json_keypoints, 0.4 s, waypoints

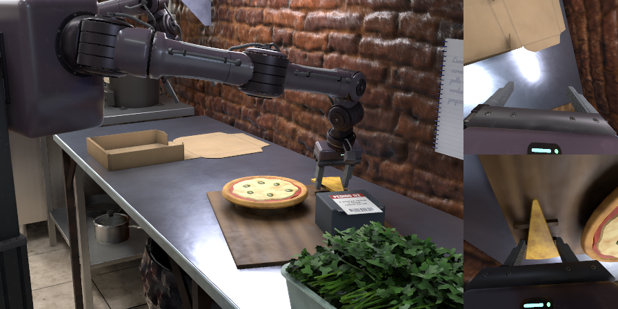R 652 -332 48, 19 29 -94, -83 55 0, 63. L 572 117 248, 46 -8 -88, 67 -62 41, 110. Base. Camera -499 -1160 519, 67 69 -27, 72 -69 -1
{"right": {"points": [629.6, -366.2, 160.7, 686.4, -354.4, 47.9, 617.5, -309.0, 48.1]}, "left": {"points": [516.7, 126.2, 354.3, 615.8, 76.2, 274.9, 528.9, 157.2, 222.0]}, "base": [0.0, 0.0, 0.000]}

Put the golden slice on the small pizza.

{"right": {"points": [600.1, -350.7, 215.6, 656.5, -338.4, 103.1, 590.0, -294.5, 102.8]}, "left": {"points": [516.5, 126.3, 354.4, 615.6, 76.4, 274.9, 528.7, 157.3, 222.1]}}
